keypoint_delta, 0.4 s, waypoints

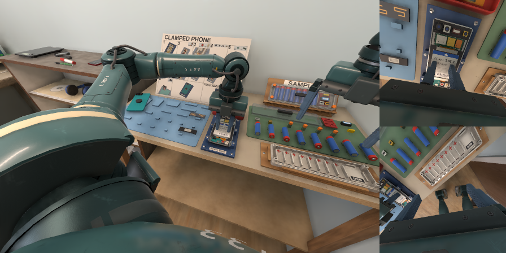R 309 204 244, 0 100 0, 67 0 -74, 110. L 119 336 396, 0 100 0, 94 0 -35, 30. Base. Head 48 40. Camera 380, 0 64 77, 100 0 0

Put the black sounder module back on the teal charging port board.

R500500500 L469480506543501484456501516 B500500500
